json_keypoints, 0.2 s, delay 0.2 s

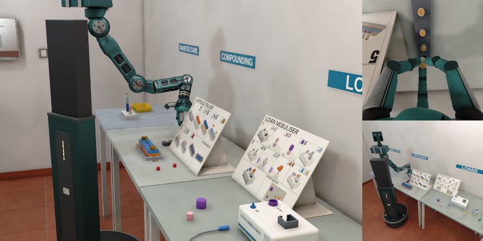R 364 -323 93, 3 -3 -100, 93 37 2, 9, tips 0 -13 152, 12 7 152, -10 6 152. Base. Camera -1369 -1661 655, 76 60 -23, 62 -79 0
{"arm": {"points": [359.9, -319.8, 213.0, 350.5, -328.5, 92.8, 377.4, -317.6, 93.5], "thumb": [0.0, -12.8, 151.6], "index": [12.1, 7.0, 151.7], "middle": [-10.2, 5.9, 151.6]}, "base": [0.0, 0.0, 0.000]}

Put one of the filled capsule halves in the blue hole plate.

{"arm": {"points": [278.4, -266.3, 223.6, 281.4, -286.8, 105.0, 299.3, -277.9, 105.6], "thumb": [0.0, -6.5, 148.6], "index": [3.1, 1.0, 146.7], "middle": [-1.7, 0.9, 146.7]}, "base": [0.2, 0.0, 0.000]}
